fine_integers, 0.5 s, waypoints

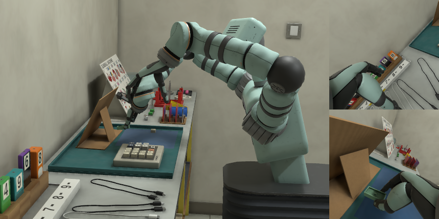R 590 -253 82, 41 -4 -91, -9 -100 0, 8, tips 13 24 104, 13 53 105, 6 37 56. L 439 350 316, 0 0 -100, -100 0 0, 81, tips 13 10 103, 18 -89 104, 3 -90 105. Base. Camera 269 1816 616, 8 -97 -22, -100 -9 3
58957,-25323,8247,30460,-1321,6554,840,1331,2367,10424,1330,5273,10508,573,3662,5650,43855,34952,31629,22203,-22179,7,8060,1272,1032,10331,1780,-8903,10426,345,-8952,10525,0,0,0

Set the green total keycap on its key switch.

53087,-25556,8256,29228,8584,-3594,0,1331,2967,10324,1382,4763,10422,568,3659,5580,43884,34922,31632,22206,-22177,4,8060,1271,1032,10331,1780,-8903,10426,345,-8952,10525,4,4,-1
